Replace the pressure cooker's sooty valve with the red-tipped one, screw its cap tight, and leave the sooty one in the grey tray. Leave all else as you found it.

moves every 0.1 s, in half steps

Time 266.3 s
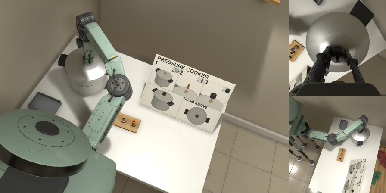C556 R470810503500600500448500585040e512760423

R500500500500384500500
R500500500500386500500
R501500502500386500500
R501500502500386500500
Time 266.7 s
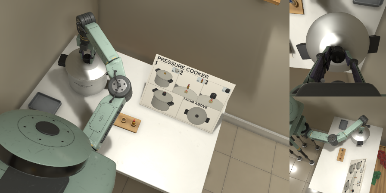C556 R470810503500600500401500515040e512763424

R501500502500384500500
R501500502500384500500
R501500502500384500500
R501500502500386500500
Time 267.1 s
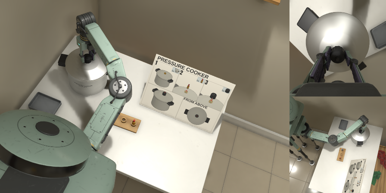C556 R470810503500600500419500441040e513765425

R501500502500384500500
R501500502500384500500
R501500502500386500500
R500500500500386500500
